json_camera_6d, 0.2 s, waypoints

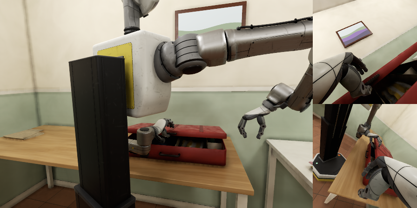R 461 152 810, 2 99 14, -89 -4 45, 39, tips 14 23 134, 25 78 135, 6 79 135, -12 79 132. L 85 165 1030, 48 47 74, -32 88 -36, 43, tips 14 -21 134, 24 -80 135, 6 -80 135, -11 -81 132. Base. Camera 509, -2 -99 -14
{"right": {"position": [0.461, 0.152, 0.810], "rotation": [-0.456, 0.135, -0.880, -0.890, -0.044, 0.454], "gripper": 0.039, "thumb": [0.014, 0.023, 0.134], "index": [0.025, 0.078, 0.135], "middle": [0.006, 0.079, 0.135], "ring": [-0.012, 0.079, 0.132]}, "left": {"position": [0.085, 0.165, 1.030], "rotation": [0.818, 0.063, -0.571, -0.316, 0.879, -0.356], "gripper": 0.043, "thumb": [0.014, -0.021, 0.134], "index": [0.024, -0.080, 0.135], "middle": [0.006, -0.080, 0.135], "ring": [-0.011, -0.081, 0.132]}, "base": [0.000, 0.000, 0.000]}

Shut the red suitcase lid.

{"right": {"position": [0.462, 0.152, 0.810], "rotation": [-0.456, 0.135, -0.880, -0.890, -0.044, 0.454], "gripper": 0.039, "thumb": [0.014, 0.023, 0.135], "index": [0.025, 0.079, 0.136], "middle": [0.006, 0.079, 0.135], "ring": [-0.012, 0.079, 0.132]}, "left": {"position": [0.084, 0.177, 1.030], "rotation": [0.818, 0.065, -0.571, -0.314, 0.883, -0.349], "gripper": 0.042, "thumb": [0.014, -0.022, 0.134], "index": [0.024, -0.080, 0.135], "middle": [0.006, -0.080, 0.135], "ring": [-0.011, -0.080, 0.131]}, "base": [0.000, 0.000, 0.000]}
